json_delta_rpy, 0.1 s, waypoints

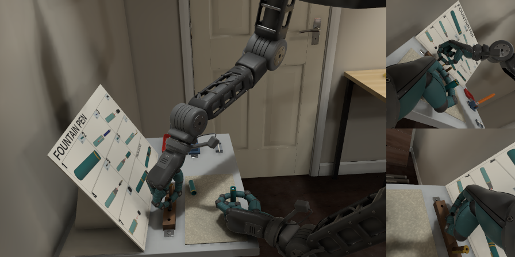R 381 -2 30, 0 0 -100, 71 71 0, 0, tips 18 35 106, 18 57 108, 7 44 63, -10 42 56. L 221 -11 47, 16 -99 0, -99 -16 1, 3, tips 18 -34 107, 19 -59 108, 6 -45 63, -10 -43 56. Base. Camera 309 643 559, 0 -90 -44, -100 3 -6

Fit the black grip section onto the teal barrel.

{"right": {"position": {"x": -30.6, "y": 0.4, "z": 47.5}, "rotation": {"roll": -0.3, "pitch": 0.2, "yaw": 22.1}, "grip": 0.01, "thumb": {"thumb_x": 0.8, "thumb_y": 7.7, "thumb_z": -3.7}, "index": {"index_x": 2.0, "index_y": -9.7, "index_z": -5.7}, "middle": {"middle_x": 0.0, "middle_y": 0.0, "middle_z": -0.1}, "ring": {"ring_x": 0.0, "ring_y": 0.0, "ring_z": -0.1}}, "left": {"position": {"x": 0.0, "y": -0.6, "z": -1.5}, "rotation": {"roll": 0.8, "pitch": -0.3, "yaw": 0.1}, "grip": 0.00, "thumb": {"thumb_x": -0.1, "thumb_y": -5.4, "thumb_z": -2.2}, "index": {"index_x": 0.8, "index_y": 5.2, "index_z": -2.1}, "middle": {"middle_x": 0.0, "middle_y": 0.0, "middle_z": -0.1}, "ring": {"ring_x": 0.0, "ring_y": -0.1, "ring_z": 0.0}}}
